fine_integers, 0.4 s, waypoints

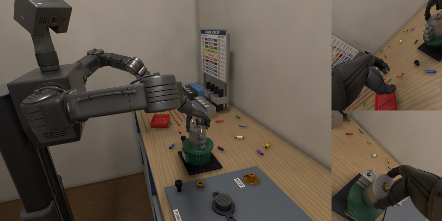R 562 -4 168, 0 0 -100, 100 0 0, 69, tips 12 -1 105, 20 80 105, 6 80 105, -8 33 51, -18 33 46. L 451 271 240, 0 0 -100, -100 0 0, 38, tips 12 -14 104, 20 -65 106, 6 -65 106, -9 -34 55, -18 -33 50. Base. Camera 285 -818 604, 17 91 -37, 97 -22 -9
56247,-352,16820,22150,22239,52,6881,1225,-111,10501,2005,8014,10532,559,8046,10523,-841,3342,5081,-1776,3284,4597,45095,27119,24018,22254,-22150,9,3802,1221,-1398,10431,2015,-6455,10568,559,-6464,10553,-857,-3384,5541,-1769,-3325,4991,0,0,0

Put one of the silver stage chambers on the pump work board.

56317,-368,19860,22150,22281,-20,5431,1338,2591,10437,1904,6295,10605,549,6831,10451,-841,3342,4881,-1776,3384,4397,45158,27132,23998,22255,-22150,4,3847,1229,-1391,10432,2012,-6530,10564,555,-6461,10556,-859,-3376,5469,-1827,-3328,4927,3,-13,-1
